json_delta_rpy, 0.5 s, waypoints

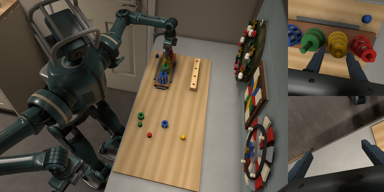R 291 -389 240, 0 0 -100, 0 100 0, 110. L 251 547 132, 0 -1 -100, -18 98 0, 49. Base. Camera 660 -532 1121, -30 56 -78, 88 48 0

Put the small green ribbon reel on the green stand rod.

{"right": {"position": {"x": 0.1, "y": -0.1, "z": -0.1}}, "left": {"position": {"x": 31.1, "y": -114.4, "z": 30.6}, "rotation": {"roll": 0.3, "pitch": -0.2, "yaw": -5.5}, "grip": 0.45}}
